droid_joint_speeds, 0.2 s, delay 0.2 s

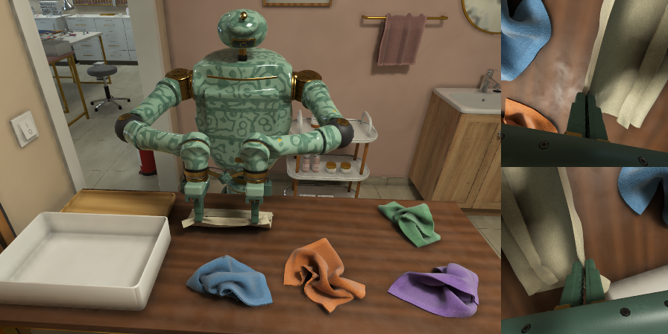R joints 87 23 -81 88 105 -109 9, 561 -94 70, 17 0 -99, 99 -2 17, 6. L joints 88 19 -81 85 105 -110 9, 564 70 73, 18 0 -98, -98 1 -18, 2. Torso joints 297. Base. Camera 1302 100 686, -86 -5 -51, -6 100 0

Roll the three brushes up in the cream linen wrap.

[0.07, 0.26, -0.17, 0.96, -0.33, -0.07, 0.75, 0.96, 0.11, 0.22, -0.20, 0.97, -0.33, -0.08, 0.80, 1.00, 0.000, 0.000, 0.000, 0.00]
